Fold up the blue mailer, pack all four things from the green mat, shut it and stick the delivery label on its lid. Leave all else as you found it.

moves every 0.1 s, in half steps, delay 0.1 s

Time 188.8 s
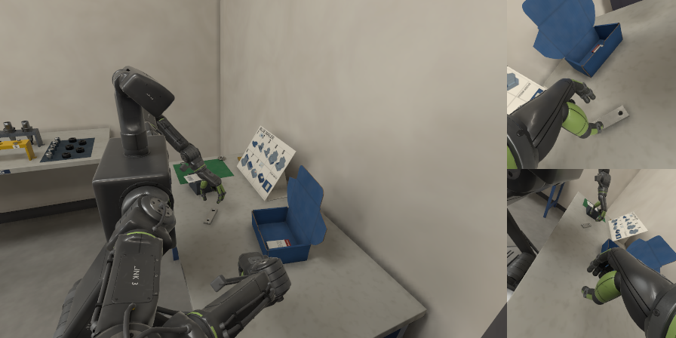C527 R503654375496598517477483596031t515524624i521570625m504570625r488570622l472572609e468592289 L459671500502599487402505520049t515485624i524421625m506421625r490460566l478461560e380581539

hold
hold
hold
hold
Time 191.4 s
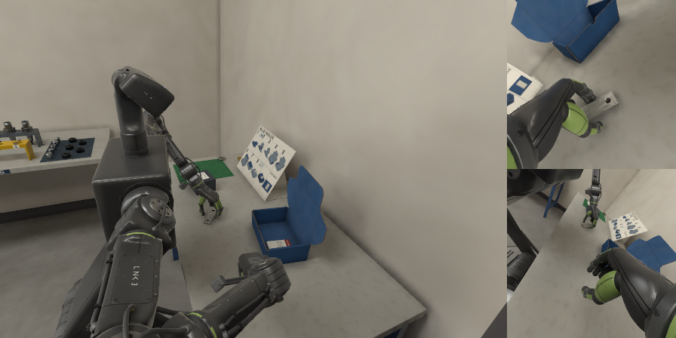C527 R503654375496598517477483596031t515524624i521570625m504570625r488570622l472572609e468592289 L459692499501599488402503517044t514484624i524425625m506425625r490460566l478461560e385598544

Li500505500m500505500
Lt500496500i500505500m500505500
Lt500496500i500505500m500505500
Lt500495500i500505500m500505500
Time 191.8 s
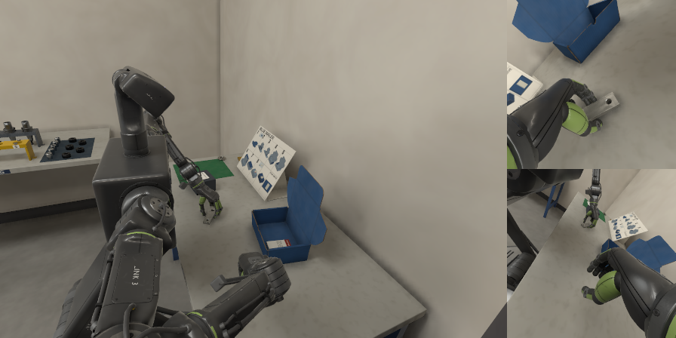C527 R503654375496598517477483596031t515524624i521570625m504570625r488570622l472572609e468592289 L459691500502599487402504517035t515480625i524430625m506430625r490460566l478461560e385598544

Lt500495500i500505500m500505500
Lt500495500i500505500m500505500
Lt500497499i500501499m500501499
Lt501490498i499504499m500503499r500500498l501500498
Lt501484496i499507498m500506497r500500497l501500497
Lt501482495i499508498m500508497r500500497
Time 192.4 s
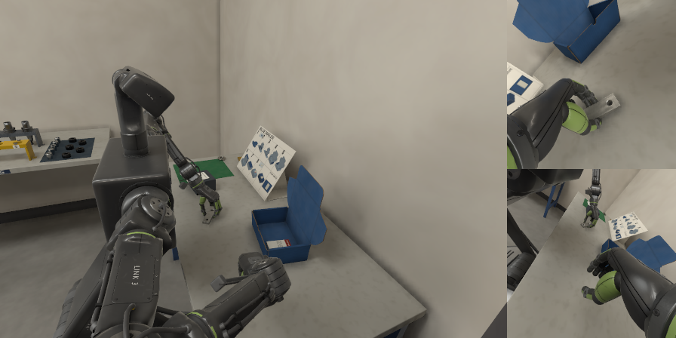C527 R503654375496598517477483596031t515524624i521570625m504570625r488570622l472572609e468592289 L459691500502599487402504517028t515476624i524433625m506433625r490460565l479461559e385598544

L500496500i499510498m499509497r500500497l501500497
L500486500r500500497
L500474500r500500497l501500498
L500454500r500500497l500500498
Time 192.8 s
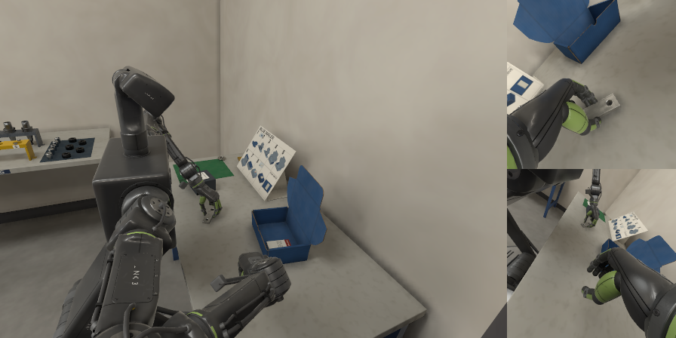C527 R503654375496598517477483596031t515524624i521570625m504570625r488570622l472572609e468592289 L459689500502599487402504517027t515476624i524434626m506434625r490460561l479461555e384596543

L500436500
L502428499i499509497m500508497r500499497l500500498
L501434497
L499460498
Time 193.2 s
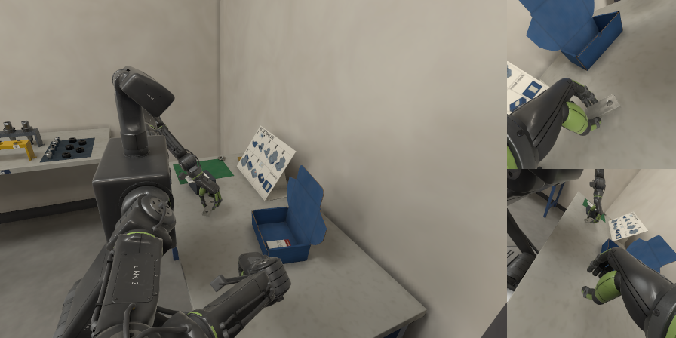C527 R503654375496598517477483596031t515524624i521570625m504570625r488570622l472572609e468592289 L459675500502599487402504517027t515476624i524434625m506434625r490460558l479461553e380586540

L500486500r500499499l500499499
hold
hold
Lr499499499l500499499
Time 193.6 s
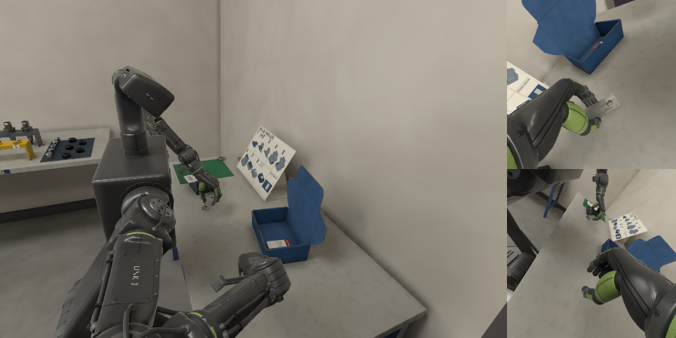C527 R503654375496598517477483596031t515524624i521570625m504570625r488570622l472572609e468592289 L459673500502599487402504517027t515476624i524434625m506434625r490459557l479460552e379584540

L504496500500502500500
L526488503501514502500e518510509
L550480502501526502500e531524518
L560476490500532500500e539542521
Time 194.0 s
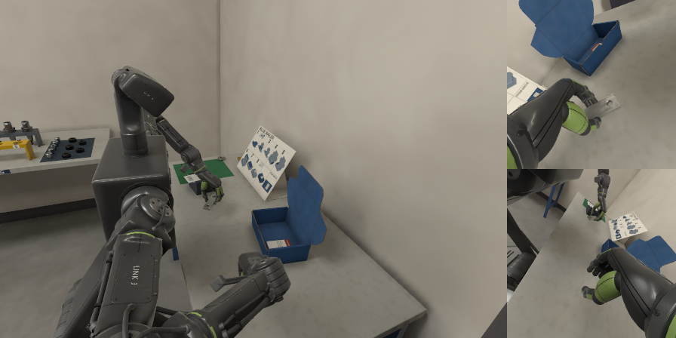C527 R503654375496598517477483596031t515524624i521570625m504570625r488570622l472572609e468592289 L465671500500599488404503527027t515476624i524434625m506434625r490458556l478459551e383587542

L557474476499534498500
L550472466499534498500
L544470463499534498500
L547472468500536500500
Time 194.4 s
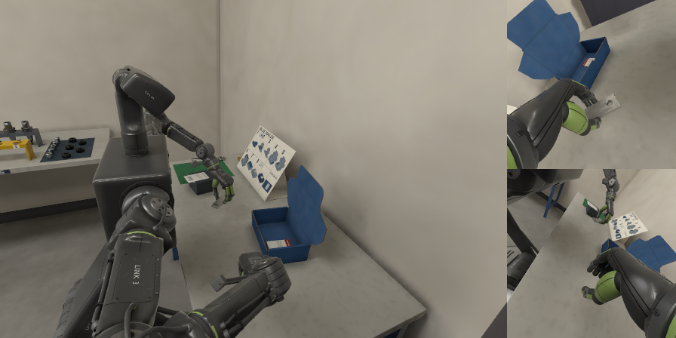C527 R503654375496598517477483596031t515524624i521570625m504570625r488570622l472572609e468592289 L475666493497599488414504550027t515476624i524434625m506434625r490458556l478459551e391602546

L554476473500536500500
L557480476500534500500
L558484478500534500500
L559488480500534500500
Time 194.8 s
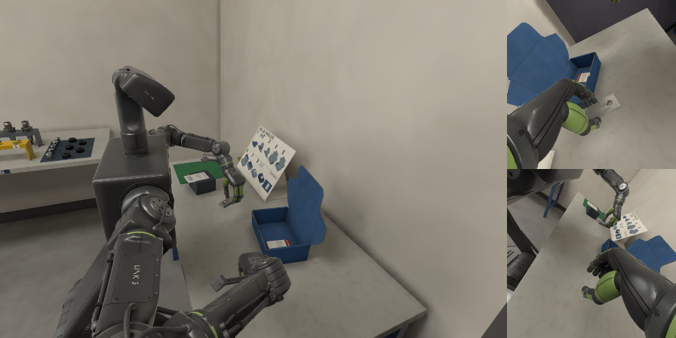C527 R503654375496598517477483596031t515524624i521570625m504570625r488570622l472572609e468592289 L489661488494599489432504574027t515476624i524434625m506434625r490458556l478459551e407621545

L559492480500534500500
L561494479500536500500t503483496r500499499l500499500
L559498480500536500500
L559498480500534500500
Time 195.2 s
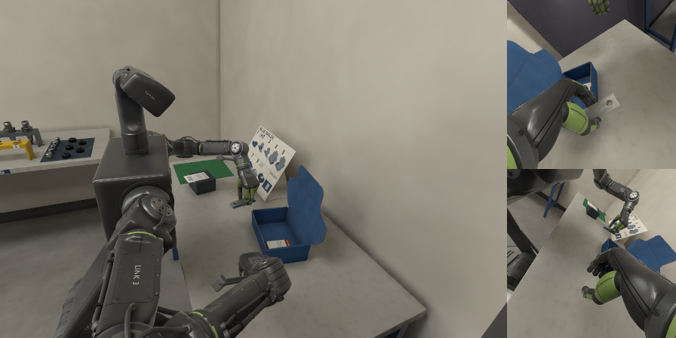C527 R503654375496598517478483596031t515524624i521570625m504570625r488570622l472572609e468592289 L500661484491599491452504587027t515476624i524434625m506434625r490457556l478458551e428631540

L560498481500534500500
L565498479500532500500
L571498476500526500500
L581500473502516499500
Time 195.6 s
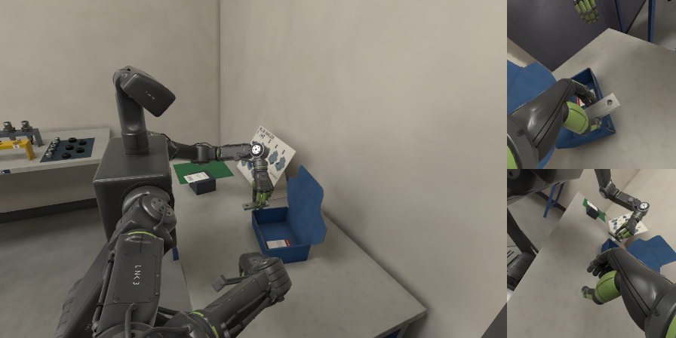C527 R503654375496598517478483596031t515524624i521570625m504570625r488570622l472572609e468592289 L515661479489599493473504596027t516476624i524434625m506434625r490457556l478458551e448633530

L588504474
L573526477
L550552484e536506464
L524546495
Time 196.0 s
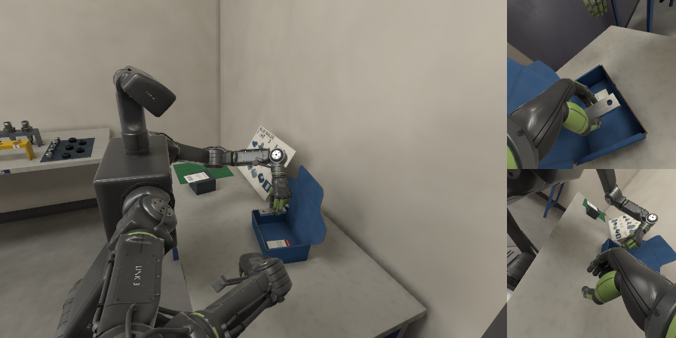C527 R504654375496598517478483596031t515524624i521570625m504570625r488570622l472572609e468592289 L531667474488599494476503597027t516476624i524434625m506434625r490457556l478458551e462632520

L507518501t501482496
hold
L496498502
hold
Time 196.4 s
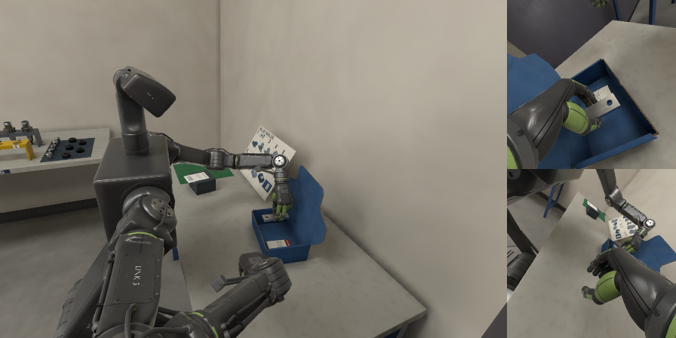C527 R503654375496598517478483596031t515524624i521570625m504570625r488570622l472572609e467592289 L532669474489599494476503597027t515476624i524434625m506434625r490457556l478458551e463633519

hold
hold
L496496502
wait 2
L496530500
L496562500497502499500
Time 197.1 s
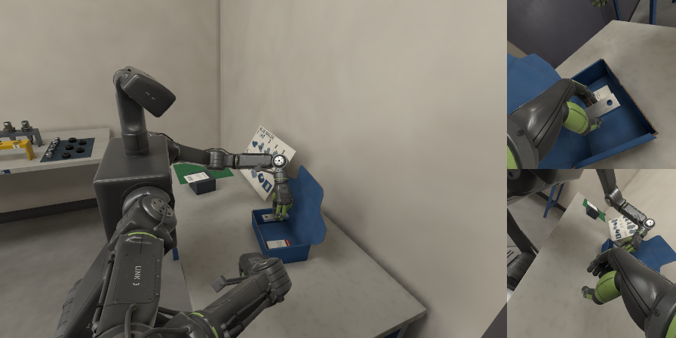C527 R503654375496598517478483596031t515524624i521570625m504570625r488570622l472572609e468592289 L532670474489599494475504597027t515476624i524434625m506434625r490457556l478458551e462634519

L494578501
L496570500
L497550499
L498530501
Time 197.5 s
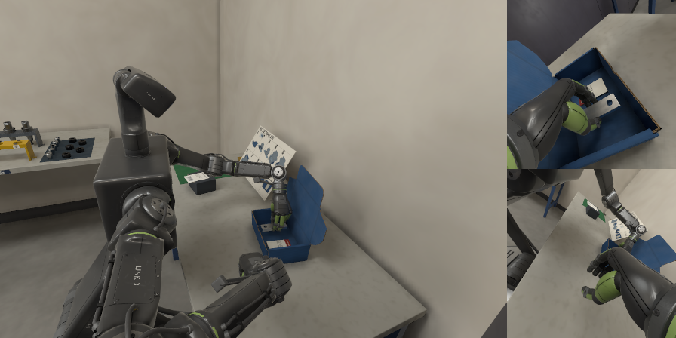C527 R503654375496598517478483596031t515524624i521570625m504570625r488570622l472572609e468592289 L531686474489599493476505597027t515476624i524434625m506434625r490457556l478458551e461640516

L496518502
L496516500
L498508501
hold
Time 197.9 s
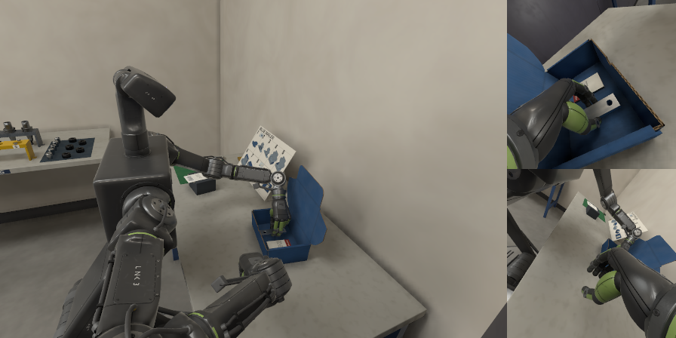C527 R503654375496598517478483596031t515524624i521570625m504570625r488570622l472572609e468592289 L531690474489599493476505597027t515476624i524434625m506434625r490457556l478458551e461641515

L498500501
hold
Lt500487497i499507498m500506498
Lt500495499i500502499m500502499
Lt500501500i500499500m500499500
L498498501t500503500i500497500m500497500
Lt500505500i500495500m500495500
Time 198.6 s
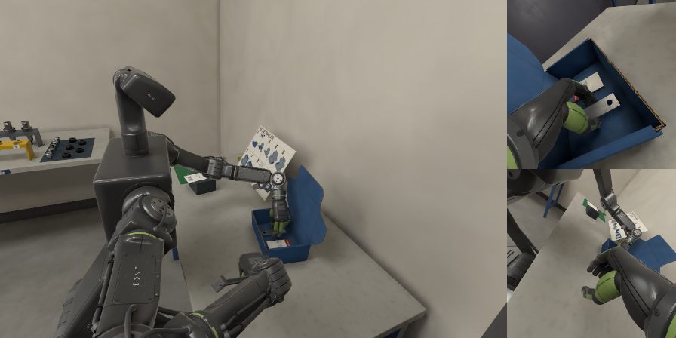C527 R503654375496598517478483596031t515524624i521570625m504570625r488570622l472572609e468592289 L531690473489599493476504597029t516477624i524432625m506432625r490457556l478458551e461641515

Lt500507500i500492500m500492500r500501504l501502502
Lt500507500i500494500m500494500r500501503l500501503
Lr500502507l501502506
Lt499504500r500501504l501501504
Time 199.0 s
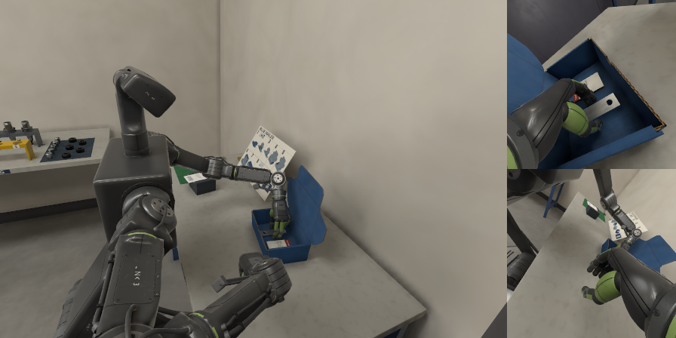C527 R503654375496598517478483596031t515524624i521570625m504570625r488570622l472572609e468592289 L532690473489599493476505597044t515484624i524425625m506425625r490459560l478460554e461641515

L498490501t499508500i500494500m500494500l500500502
L498454501t499517499i500487500m500487500r500500502l500500502
L499414503t500511500r500500502
L499394503t501504500r500500502e509458522
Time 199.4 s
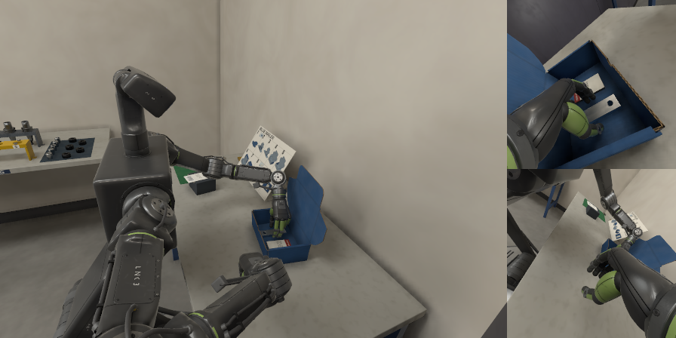C527 R503654375496598517478483596031t515524624i521570625m504570625r488570622l472572609e468592289 L532684474490599493476505597064t514495624i524416625m506416625r490459563l478460557e461638517

L494394505t501498500r500500502l501500501e507456523
L475408521500498500500l501500501e488466535
L453428541500494500500
L434456557502484499500
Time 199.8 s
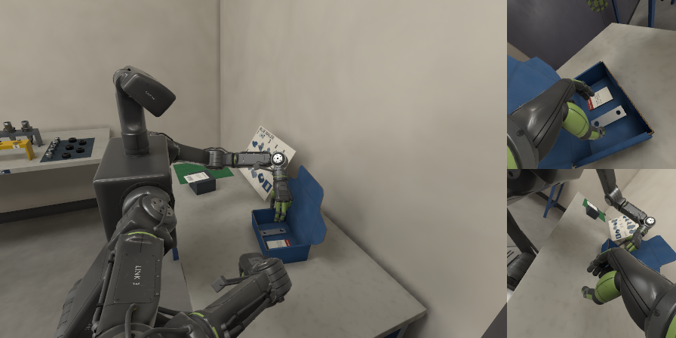C527 R503655375496598517478482596031t515524624i521570625m504570625r488570622l472572609e468592289 L527662478490599493474504597068t515495624i524412625m506412625r490459566l479461559e458631525

L423480565503474496500
L417494570503468496500
L418494569505468497500
L420494569505470497500
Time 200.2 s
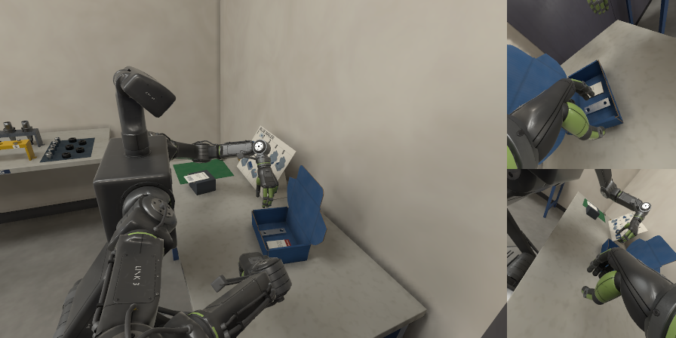C527 R503654375496598517477483596031t515524624i521570625m504570625r488570622l472572609e468592289 L512659491494600494457503590068t515495624i524412625m506412625r490459566l479461559e435629538

L420494569504470496500
L418494569504470496500
L417494568505470497500
L419494567505468497500
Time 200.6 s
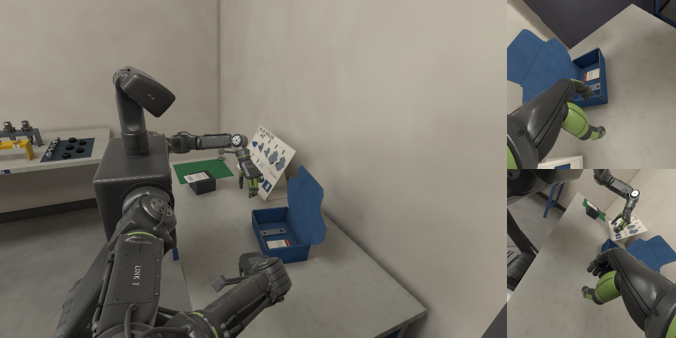C527 R503654375496598517478483596031t515524624i521570625m504570625r488570622l472572609e468592289 L495658506498600497437501578068t515495624i524412625m506412625r490459566l479461559e408619546

L426494561504470496500
L452496539504482498500
L483498515
hold
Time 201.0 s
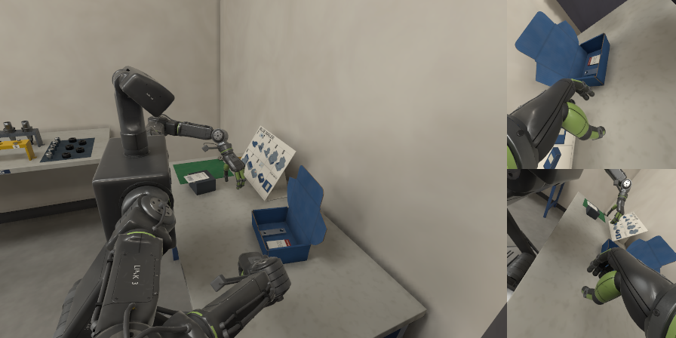C527 R503654375496598517477483596031t515524624i521570625m504570625r488570622l472572609e468592289 L483657516501600500425501566068t515495624i524412625m506412625r490459566l479461559e393604546

hold
hold
hold
hold
